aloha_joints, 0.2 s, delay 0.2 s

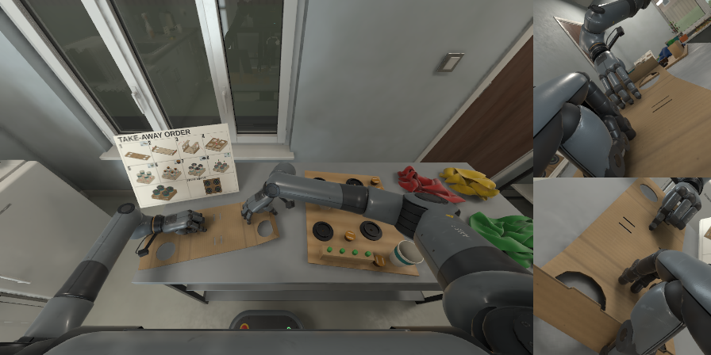R joints 52 36 -71 97 80 -57 -39, 475 20 27, 3 -12 -99, -21 97 -12, 93, tips 17 -11 122, 28 99 125, 6 99 124, -17 99 121. L joints -5 38 -1 87 117 -78 -94, 431 243 13, 15 -63 -77, -18 74 -64, 0, tips 23 -44 81, 23 -47 124, 6 -44 75, -13 -40 67. Torso joints 742. Base. Head 0 49. Camera 124 -3 655, 66 0 -75, 0 -100 0
[-0.081, 0.672, -0.016, 1.524, 2.041, -1.358, -1.645, 0.00, 0.023, -0.044, 0.081, 0.023, -0.047, 0.124, 0.006, -0.044, 0.075, -0.013, -0.040, 0.067, 0.910, 0.633, -1.242, 1.694, 1.393, -1.000, -0.689, 0.97, 0.017, -0.011, 0.122, 0.028, 0.099, 0.125, 0.006, 0.099, 0.124, -0.017, 0.099, 0.121, 0.742, 0.000, 0.000, 0.000, 0.001, 0.849]

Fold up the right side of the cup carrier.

[-0.071, 0.663, -0.027, 1.494, 2.029, -1.360, -1.659, 0.00, 0.023, -0.045, 0.081, 0.022, -0.034, 0.118, 0.006, -0.044, 0.075, -0.013, -0.040, 0.067, 1.077, 0.491, -1.375, 1.642, 1.256, -1.193, -0.435, 0.80, 0.017, 0.002, 0.125, 0.028, 0.099, 0.125, 0.006, 0.099, 0.125, -0.017, 0.099, 0.121, 0.740, 0.000, 0.000, 0.000, -0.001, 0.850]
